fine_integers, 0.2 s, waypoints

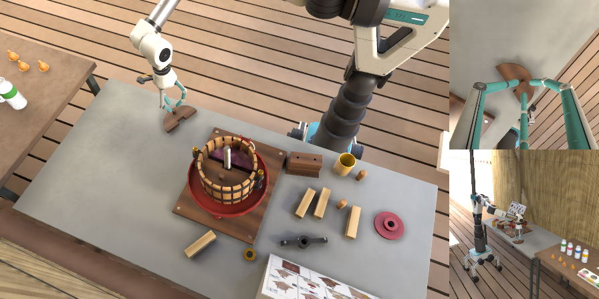R 241 -666 68, 0 0 -100, -100 -4 0, 28, tips 0 -20 200, 18 10 199, -18 10 199. Base. Camera 885 -205 1091, -45 -17 -88, -32 95 -2
24096,-66613,6827,22676,-21730,40,2823,0,-2044,19974,1789,1034,19936,-1796,975,19908,0,0,0

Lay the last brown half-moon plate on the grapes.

24185,-66375,5278,22772,-21632,27,2807,0,-2025,19970,1791,975,19929,-1807,972,19903,3,-26,1
